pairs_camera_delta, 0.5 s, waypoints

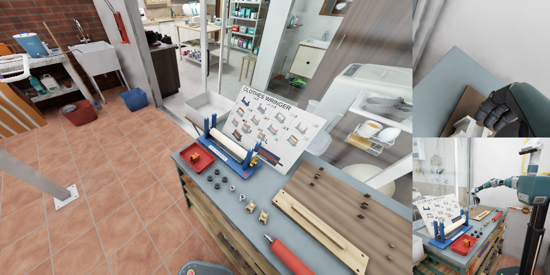R 782 328 494, 1 69 72, 67 53 -51, 38, tips 15 20 124, 22 74 125, 4 73 125, -12 74 122, -28 76 109. Base. Camera 637, -1 -69 -72

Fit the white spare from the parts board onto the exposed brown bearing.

position x=+0 y=+4 z=+4 rotation rx=+0.0 ry=+0.0 rz=+0.0 grip=-3 thumb thumb_x=+0 thumb_y=+3 thumb_z=+0 index index_x=-1 index_y=-3 index_z=+0 middle middle_x=+0 middle_y=-3 middle_z=+0 ring ring_x=+0 ring_y=-3 ring_z=+0 little little_x=+0 little_y=-3 little_z=+0 | base forward=+0 left=+0 turn_left=+0.0
